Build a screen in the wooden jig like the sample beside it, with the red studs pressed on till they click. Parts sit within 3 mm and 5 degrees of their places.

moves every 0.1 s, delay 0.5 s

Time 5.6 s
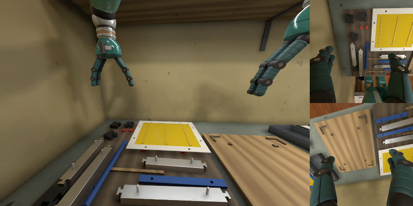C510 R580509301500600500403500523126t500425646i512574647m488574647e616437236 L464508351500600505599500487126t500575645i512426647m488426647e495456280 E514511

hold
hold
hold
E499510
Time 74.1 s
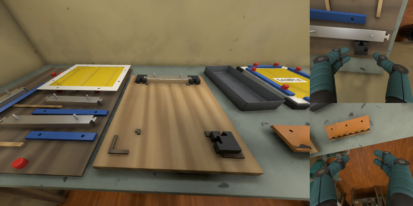C541 R623512261500600499598500481059t500461646i512538647m488538647e637438190 L365543288500600504498504400056t500537645i512463646m488465646e371432233 E512541

L500507499
L501513499
L501518499
L501519500
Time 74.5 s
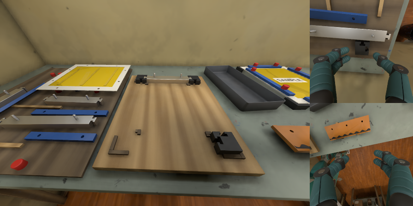C541 R623512261500600499598500481059t500461646i512538647m488538647e637438190 L365543288500600504498504400056t500537645i512463646m488465646e371432233 E512541

L500516500
L500512499t500496500i500504500m500504500
L500508500t500489500i500511500m500510500
L500505500t500492499i500506500m500506500
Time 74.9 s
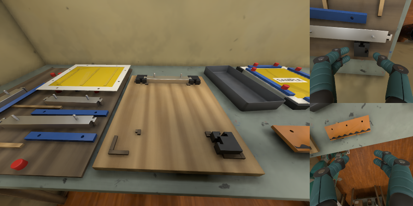C541 R623512261500600499598500481059t500461646i512538647m488538647e637438190 L365546288500600503498503400056t500537645i512463646m488465646e370433234 E512541

Lt500498500i500502500m500502500
Lt500498500i500502500m500502500
Lt500487497i500510498m500510498
Lt500476492i500519495m500518495
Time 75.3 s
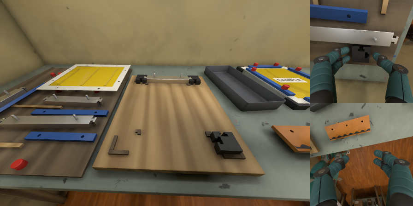C541 R623512261500600499598500481059t500461646i512538647m488538647e637438189 L365553288500600503498503400053t500535645i512465646m488466646e369438236 E512541

Lt500472489i500522493m500522493
Lt500477491i500519494m500519494
Lt500478492i500518495m500518495
Lt500481494i500517496m500517496
L500499500t500482494i500515496m500515496
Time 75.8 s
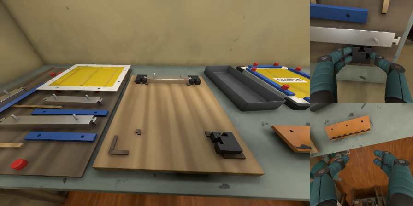C541 R623512261500600499598500481059t500461646i512538647m488538647e637438190 L365553288500600504498504400040t500528645i512471646m488472646e369439236 E512541

L500492500t500483495
L501484500t500484495i500514496m500514496
L505475501500505500500i500513497
L510471502500511500500t500484495m500513497
L519476503499521500500
L528486504499530499500t500485496
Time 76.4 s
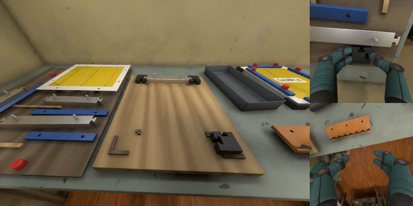C541 R623512261500600499598500481059t500461646i512538647m488538647e637438189 L365553288500600503498503400037t500527645i512472646m488473646e369439236 E512541

L533494504499535499500
L535498504499538500500i500512497
L535500503499539500500m500512497
L535500503499539499500
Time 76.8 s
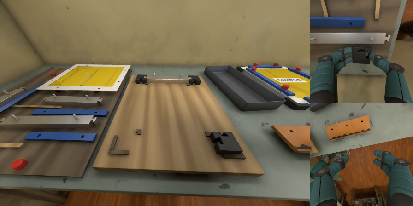C541 R623512261500600499598500481059t500461646i512538647m488538647e637438190 L368542288500600504486504401037t500527645i512472646m488473646e371432234 E512541

L536500503499538499500
L535500503500538500500t500486496i500511498
L535500502500538500500m500511497
L535500501499539500500
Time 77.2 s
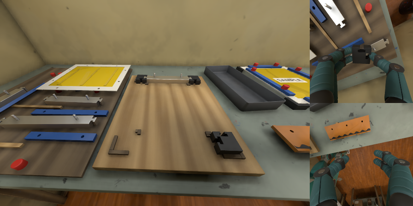C541 R623512261500600499598500481059t500461646i512538647m488538647e637438190 L383540290502600501438502422038t500527645i512472646m488473646e371432234 E512541

L536500500499539500500
L535500500500538500500
L535500500500538500500
L535500499500538501500
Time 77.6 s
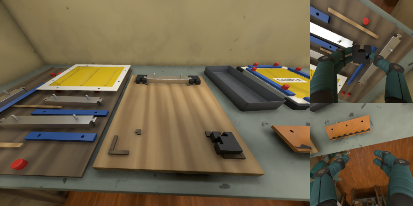C541 R623512261500600499598500481059t500461646i512538647m488538647e637438190 L398540291502600499405502468038t500527645i512472646m488473646e370437237 E512541

L536500499500539501500
L535500498500539501500
L535500497500538501500e510527525
L535500497500538501500e512524526
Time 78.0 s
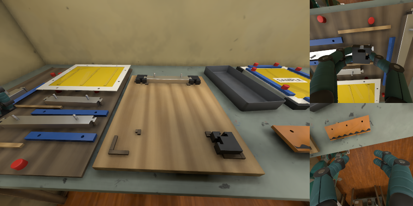C541 R623512261500600499598500481059t500461646i512538647m488538647e637438190 L413540291501600497403501525038t500527645i512472647m488473646e368446242 E512541

L535500496500538500500t500487496i500510497m500510497
L535500496500538500500
L535500495500538501500
L535500495500539501500t500486496i500511497
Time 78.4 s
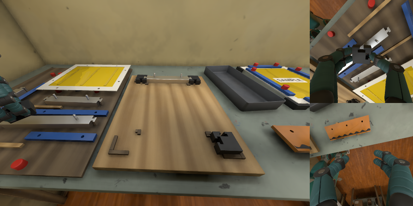C541 R623512261500600499598500481059t500461646i512538647m488538647e637438190 L428540290498600498433500574038t500527645i512472647m488473646e369458251 E512541

L535500494501539500500m500511498
L535500493501539500500t500485495i500512497m500512497
L535500493501538500500
L535500493501538500500
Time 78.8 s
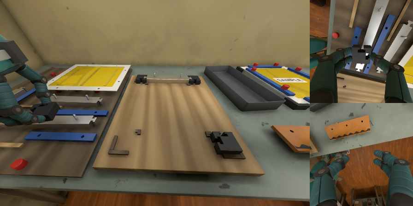C541 R623512261500600499598500481059t500461646i512538647m488538647e637438190 L443540289496600500483500599038t500527645i512472646m488473646e375469262 E512541

L535500492500539500500
L534500492501539500500
L534500491501538500500
L534499490501538500500
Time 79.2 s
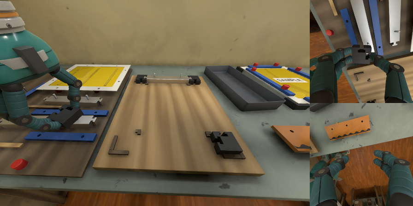C541 R623512261500600499598500481059t500461646i512538647m488538647e637438190 L458540287496600503540499591038t500527645i512472646m488473646e385477273 E512541

L532499491501536500500
L529500492500532499500
L522503493500525499500
L515506495500517499500
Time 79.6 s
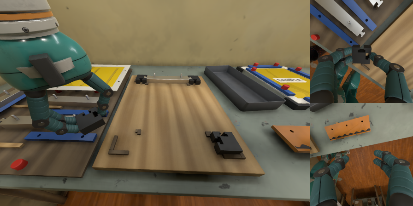C541 R623512261500600499598500481059t500461646i512538647m488538647e637438190 L473540283499600506584498555038t500527645i512472646m488473646e398482283 E512541

L508510497500509500500
L504513499500504500500
L501513500
L500510500
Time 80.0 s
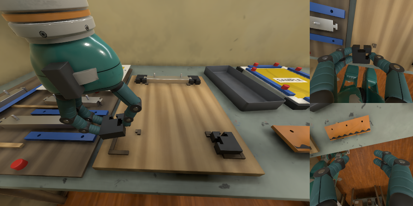C541 R623512261500600499598500481059t500461646i512538647m488538647e637438190 L486540280502600507600497507038t500527645i512472646m488473646e411484290 E512541

L500506499
L500503500
hold
hold
